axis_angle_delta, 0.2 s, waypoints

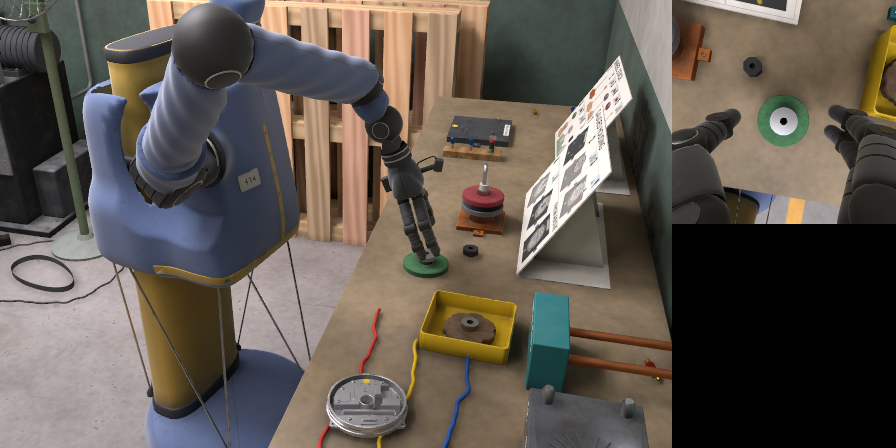R 610 -40 85, 36 13 -92, 34 -94 0, 115, tips 0 -70 177, 15 68 178, -15 69 178. Base. Camera 1079 -1311 820, -42 77 -47, 88 48 -1

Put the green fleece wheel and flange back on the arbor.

position: -0.1 -0.2 -1.3; rotation: -0.26 0.92 -0.30 2.5; gripper: 11.7; thumb: 0.0 0.1 0.0; index: 0.0 0.1 0.0; middle: 0.0 0.0 0.0
base: 0.0 0.0 0.0
